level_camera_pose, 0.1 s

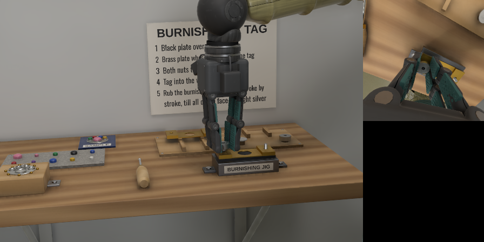R 67 275 950, -1 100 -1, 96 1 28, 21. Camera 334, -1 24 97, 100 3 0
R517569487499600499596501528021

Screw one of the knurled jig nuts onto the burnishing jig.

R517569488500600500598501480000
